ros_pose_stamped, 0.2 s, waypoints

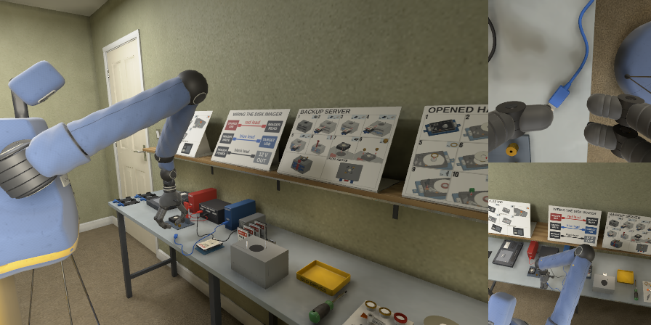R 562 90 67, 1 1 -100, -98 -20 -1, 30, tips 0 -27 159, 15 25 160, -15 25 160. Base. Camera 244 -1241 621, 47 86 -18, 88 -48 -3
pose: {position: {x: 0.5618, y: 0.0905, z: 0.0666}, orientation: {x: -0.774, y: 0.633, z: 0.000, w: 0.004}}
gripper: {position: 0.0296}
thumb: {thumb_x: 0.0000, thumb_y: -0.0269, thumb_z: 0.1586}
index: {index_x: 0.0152, index_y: 0.0252, index_z: 0.1601}
middle: {middle_x: -0.0152, middle_y: 0.0252, middle_z: 0.1599}
base: {forward: 0.0000, left: 0.0000, turn_left: 0.000}

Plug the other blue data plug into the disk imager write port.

pose: {position: {x: 0.5538, y: 0.0926, z: 0.0646}, orientation: {x: -0.787, y: 0.616, z: 0.005, w: 0.004}}
gripper: {position: 0.0302}
thumb: {thumb_x: 0.0000, thumb_y: -0.0272, thumb_z: 0.1592}
index: {index_x: 0.0152, index_y: 0.0258, index_z: 0.1599}
middle: {middle_x: -0.0152, middle_y: 0.0254, middle_z: 0.1599}
base: {forward: 0.0003, left: 0.0000, turn_left: 0.000}
